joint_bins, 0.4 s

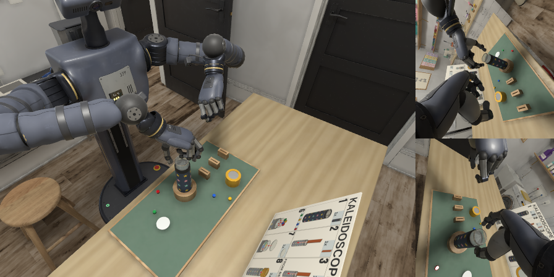R joints 117 40 -105 111 94 -51 16, 510 -62 191, 8 -6 -99, 57 82 0, 54, tips 15 12 125, 24 81 125, 7 81 125, -10 40 66, -21 40 59. L joints 78 46 -52 120 82 -81 -12, 486 116 222, 36 10 -93, -27 96 0, 15, tips 17 -26 106, 17 -67 108, 6 -44 74, -10 -40 66, -22 -39 60. Torso joints 647. Camera 869 -360 730, -47 54 -70, 75 66 1

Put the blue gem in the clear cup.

142 144 132 119 142 112 92 145 128 128 128 128 128 128 128 128 128 128 128 128 128 128 128 123 104 112 103 100 139 124 38 128 128 128 128 128 128 128 128 128 128 128 128 128 128 128 127
